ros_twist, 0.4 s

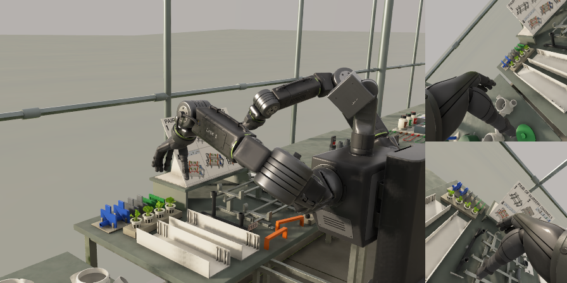R 469 72 1143, 0 0 -100, 100 0 0, 81, tips 13 -10 103, 18 89 104, 3 90 105, -11 90 102, -24 88 86. L 339 459 1171, 0 0 -100, -100 0 0, 81, tips 13 10 103, 18 -89 104, 3 -90 105, -11 -90 102, -24 -88 86. Base. Camera -582 1165 1545, 72 -65 -24, -67 -74 2

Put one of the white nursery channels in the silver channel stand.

right_twist: {linear: {x: -0.001, y: 0.000, z: 0.000}, angular: {x: 0.00, y: 0.00, z: 0.00}}
right_gripper: {position: 0.081}
right_thumb: {thumb_x: 0.000, thumb_y: 0.000, thumb_z: 0.000}
right_index: {index_x: 0.000, index_y: 0.000, index_z: 0.000}
right_middle: {middle_x: 0.000, middle_y: 0.000, middle_z: 0.000}
right_ring: {ring_x: 0.000, ring_y: 0.000, ring_z: 0.000}
right_little: {little_x: 0.000, little_y: 0.000, little_z: 0.000}
left_twist: {linear: {x: 0.000, y: 0.000, z: 0.000}, angular: {x: 0.00, y: 0.00, z: 0.00}}
left_gripper: {position: 0.081}
left_thumb: {thumb_x: 0.000, thumb_y: 0.000, thumb_z: 0.000}
left_index: {index_x: 0.000, index_y: 0.000, index_z: 0.000}
left_middle: {middle_x: 0.000, middle_y: 0.000, middle_z: 0.000}
left_ring: {ring_x: 0.000, ring_y: 0.000, ring_z: 0.000}
left_little: {little_x: 0.000, little_y: 0.000, little_z: 0.000}
cmd_vel: {linear: {x: -0.018, y: 0.175}, angular: {z: 0.224}}
